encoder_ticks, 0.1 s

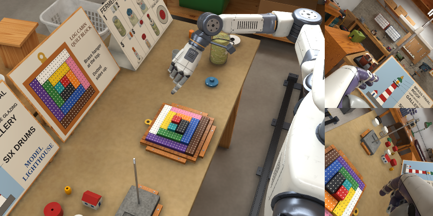R joints 71 77 -66 109 113 -60 -71, 502 -291 183, 37 3 -93, 0 100 3, 55, tips 15 -1 124, 15 95 126, 6 44 74, -10 40 66, -21 39 59. L joints -5 19 51 124 80 -63 49, 454 421 257, 65 -76 -6, -76 -65 -3, 96, tips 15 12 123, 21 -106 124, 4 -106 125, -13 -107 122, -28 -104 102. Torso joints 660. Base. Camera 197 569 1043, 27 -62 -74, -92 -39 0
2852,2920,1291,3293,3336,1365,1238,55,15,-1,124,15,95,126,6,44,74,-10,40,66,-21,39,59,1992,2264,2630,3455,2958,1331,2602,96,15,12,123,21,-106,124,4,-106,125,-13,-107,122,-28,-104,102,660,0,0,2048

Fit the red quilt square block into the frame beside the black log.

done
